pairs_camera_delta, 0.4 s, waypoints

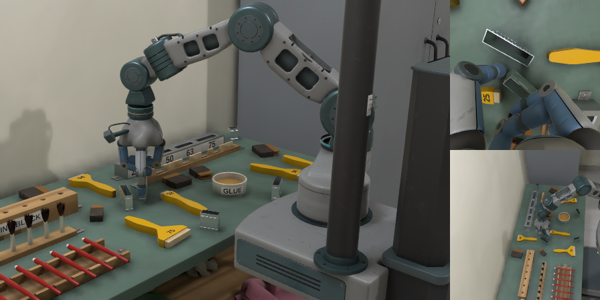R -199 72 1548, -2 94 34, -8 -34 94, 91, tips 0 -54 158, -15 0 128, 0 56 158, 23 0 97. Base. Camera 615, 2 -95 -33

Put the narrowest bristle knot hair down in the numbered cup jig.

position x=+0 y=-4 z=-1 rotation rx=+0.0 ry=-0.2 rz=+0.0 grip=-9 thumb thumb_x=+0 thumb_y=+5 thumb_z=+0 index index_x=-3 index_y=+0 index_z=-3 middle middle_x=+0 middle_y=-5 middle_z=-1 ring ring_x=+1 ring_y=+0 ring_z=+2 | base forward=+0 left=+0 turn_left=+0.0
